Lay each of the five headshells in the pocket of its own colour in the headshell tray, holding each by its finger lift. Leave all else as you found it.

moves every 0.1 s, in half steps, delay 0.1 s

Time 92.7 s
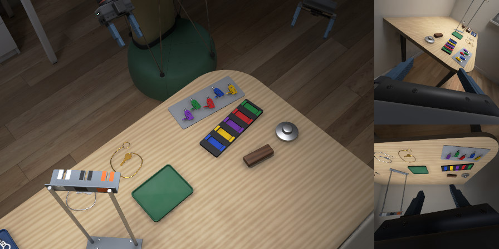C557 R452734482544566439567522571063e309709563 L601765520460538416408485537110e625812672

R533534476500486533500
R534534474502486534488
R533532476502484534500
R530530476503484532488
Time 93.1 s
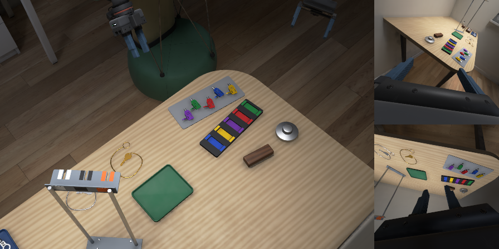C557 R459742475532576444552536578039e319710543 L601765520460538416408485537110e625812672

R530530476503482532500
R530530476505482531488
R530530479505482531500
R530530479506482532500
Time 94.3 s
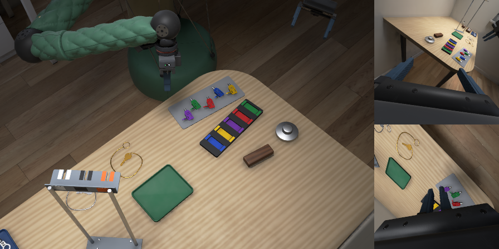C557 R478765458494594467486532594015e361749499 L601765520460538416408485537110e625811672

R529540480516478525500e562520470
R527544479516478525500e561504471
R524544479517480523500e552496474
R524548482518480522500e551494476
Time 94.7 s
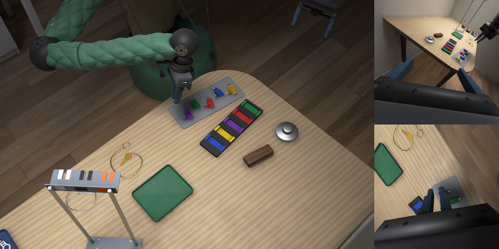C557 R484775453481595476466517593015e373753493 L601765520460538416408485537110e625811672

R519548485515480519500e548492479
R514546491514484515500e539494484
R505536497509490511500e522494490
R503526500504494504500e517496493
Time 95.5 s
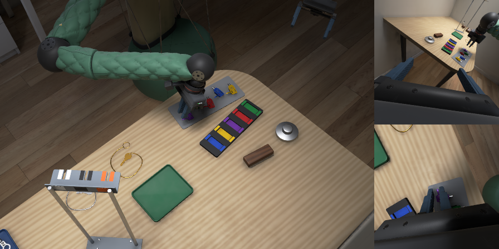C557 R488789450470594485452499588015e382749489 L601765520460538416408485537110e625811672

hold
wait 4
R499492504
hold
hold
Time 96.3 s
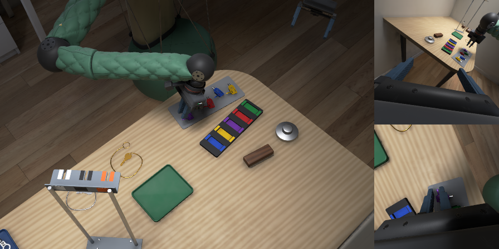C557 R488789450470594485452499588015e382749489 L601765520460538416408485537110e625811672

R500496503
hold
R500498503
R501508501
R501520501
R501526501500498500500
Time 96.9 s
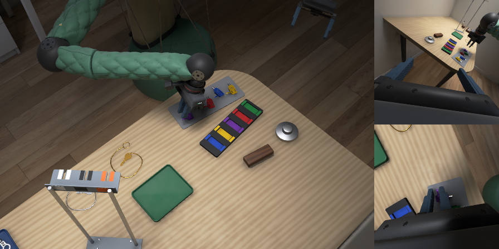C557 R488790450470594485452499588015e382750489 L601765520460538416408485537110e625811672

R501522501
R500518503
R500514503497500500493
R500508503
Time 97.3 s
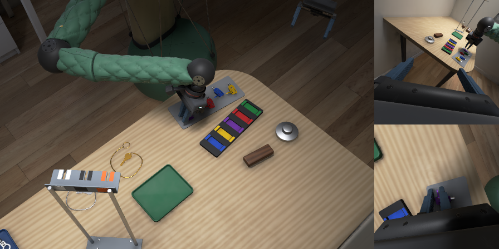C557 R488796450470594485451499587015e382751489 L601765520460538416408485537110e625811672

R500502503500500500500
R499500501
hold
hold
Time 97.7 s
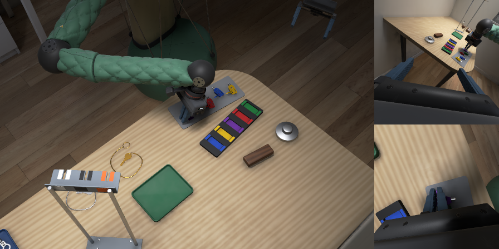C557 R488798450470594484451499587006e382752489 L601765520460538416408485537110e625811672

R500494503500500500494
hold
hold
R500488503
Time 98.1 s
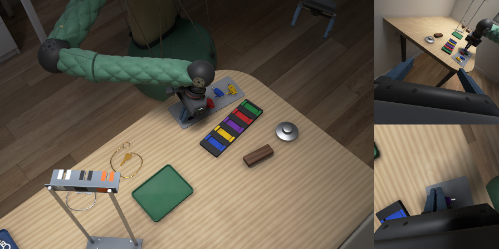C557 R488797450470594484451499587004e382752489 L601765520460538416408485537110e625811672

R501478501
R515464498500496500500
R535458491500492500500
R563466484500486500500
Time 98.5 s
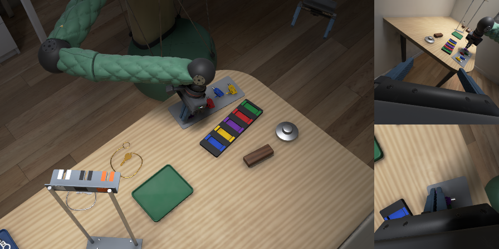C557 R489794449470594484450499587004e383751489 L601765520460538416408485537110e625811672

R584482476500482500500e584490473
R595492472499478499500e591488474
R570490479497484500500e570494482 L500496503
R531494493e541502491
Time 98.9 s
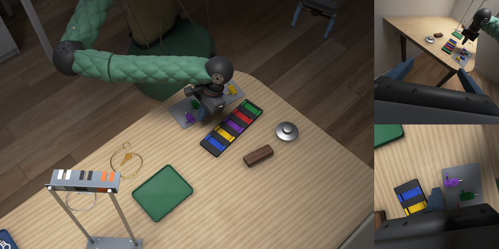C557 R506790444472594481440499580000e398749484 L601765520460538416408485537110e625811672

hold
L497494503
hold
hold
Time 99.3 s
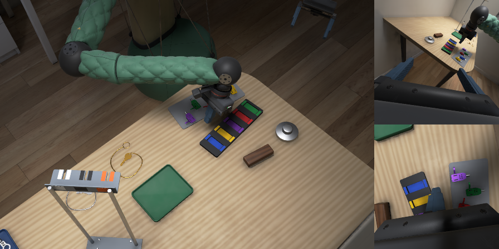C557 R510789443473594479438499578000e402749483 L600765520460538416408485537110e625811672

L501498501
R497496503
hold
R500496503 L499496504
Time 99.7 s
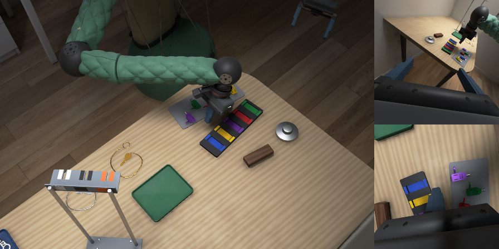C557 R510789443473594479438499578000e402749483 L601765520460538416408485537110e625811672

R495496503500500500515 L500498503
R482496505
R462496509
R441496512500502500500
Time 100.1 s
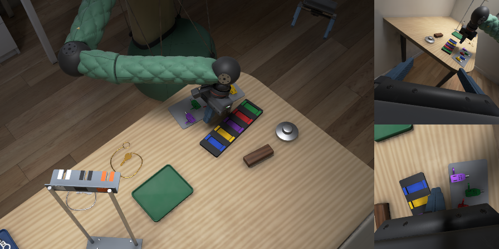C557 R508789443473594479438499578010e400749483 L601765520460538416408485537110e625811672

R430498515
R433502515500502500500 L500496503
R447506511
R466510507
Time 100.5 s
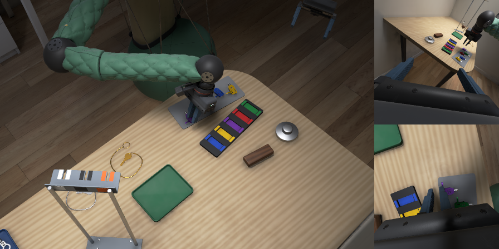C557 R495790446473594480438499579015e387747487 L601765520460538416408485537110e625811672

R483510504
R496506504
L500496503
R500498503
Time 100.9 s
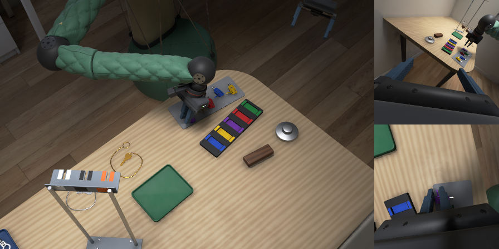C557 R490793446473594480439499579015e383748488 L601765520460538416408485537110e625812672

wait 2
R500496503
L500498503
hold
R500500503
R501510501500502500500
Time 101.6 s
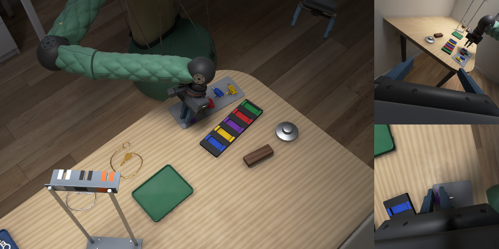C557 R490793447473594480439499579015e382748488 L601765520460538416408485537110e625811672

R503516500
R501516501
R500510503500500500492
R500504503
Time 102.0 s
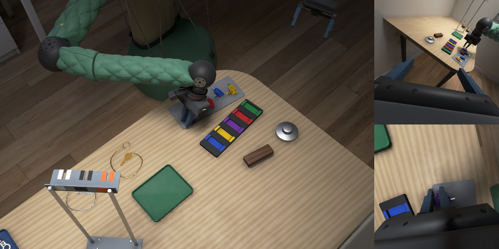C557 R490797446472594480439499579015e383749488 L601765520460538416408485537110e625811672

R500500503
hold
R500498503500500500495
hold
